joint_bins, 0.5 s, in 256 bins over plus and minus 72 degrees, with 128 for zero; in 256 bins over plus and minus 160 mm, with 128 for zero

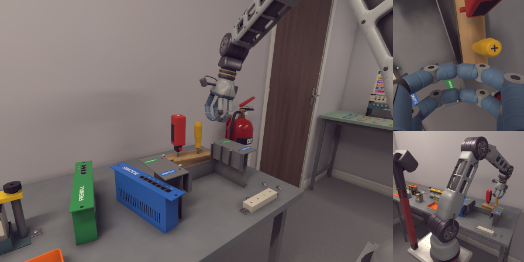R joints 15 25 94 13 57 -6, 869 -109 208, 12 16 -98, 96 -28 8, 0, tips 18 -8 130, 18 5 130, -18 8 131, -18 -7 131. Torso joints 379. Base. Camera 336 412 377, 74 -61 -27, -63 -78 3

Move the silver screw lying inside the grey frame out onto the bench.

139 156 98 127 143 97 0 128 128 128 128 128 128 128 128 128 128 128 128 128 128 128 128
